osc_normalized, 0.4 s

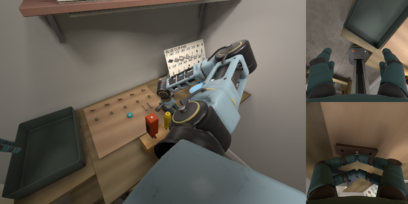R 238 -581 823, -11 -32 -94, 94 -33 0, 0, tips 19 -7 109, 19 8 109, -19 6 108, -19 -7 108. L 510 45 1077, 0 0 -100, 0 -100 0, 112, tips 19 66 131, 19 -66 131, -19 -66 131, -19 66 131. Base. Head -62 45. Camera 91 -74 1404, 33 -62 -71, -88 -47 0

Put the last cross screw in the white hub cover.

[0.000, 0.000, 0.400, 0.002, 0.001, -0.164, 0.99, 0.000, 0.000, 0.000, 0.000, -0.008, 0.000, 0.000, 0.000, 0.000, 0.000, 0.000, 0.000, 0.000, 0.000, 0.000, 0.000, 0.000, 0.000, -1.00, 0.000, 0.000, 0.000, 0.000, 0.000, 0.000, 0.000, 0.000, 0.000, 0.000, 0.000, 0.000, 0.000, 0.000, 0.000, 0.000, 0.000]
